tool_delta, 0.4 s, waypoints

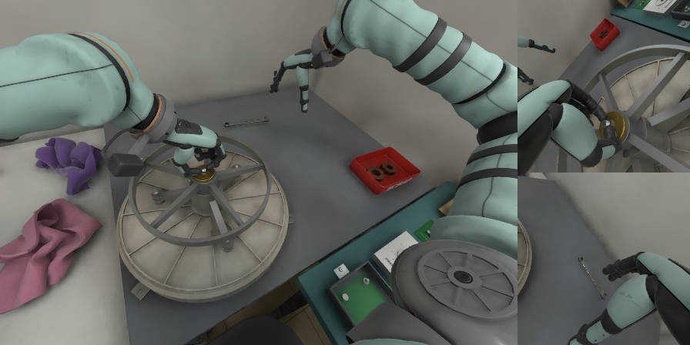R 93 228 430, 1 100 0, -63 1 78, 81, tips 13 -11 103, 20 89 104, 6 89 105. L -69 284 240, 0 100 0, -84 0 -54, 2, tips 16 -27 91, 15 -48 92, 6 -36 54. Base. Head -30 38. Camera 434, 8 75 65, 99 -11 0

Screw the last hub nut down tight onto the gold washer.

R500500500500500501500t500500500i500500500m500500500 L500500501500500552498t502481487i505519485m500499499 B500499500 E499500
